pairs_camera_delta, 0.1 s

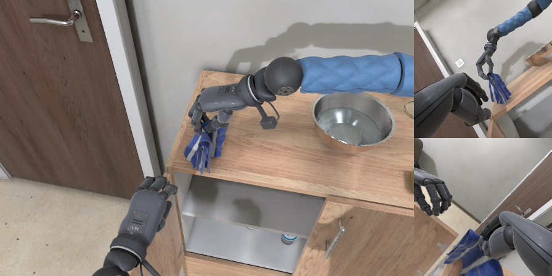R -1 -19 787, -22 60 77, -95 -31 -3, 0, tips 16 46 120, 24 57 124, 6 58 124, -13 54 121. L -83 128 739, 22 -11 97, -17 98 14, 15, tips 17 -31 124, 25 -62 125, 6 -63 124, -14 -63 121. Camera 1513, -2 -66 -75

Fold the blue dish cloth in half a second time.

R: position x=+0 y=+1 z=+0 thumb thumb_x=+5 thumb_y=+23 thumb_z=-12 index index_x=-1 index_y=-15 index_z=-6 middle middle_x=+0 middle_y=-8 middle_z=-3 ring ring_x=+0 ring_y=+0 ring_z=+0 | L: position x=+0 y=+0 z=+0 thumb thumb_x=+0 thumb_y=+0 thumb_z=+0 index index_x=+0 index_y=+0 index_z=+0 middle middle_x=+0 middle_y=+1 middle_z=+0 ring ring_x=+0 ring_y=+0 ring_z=+0
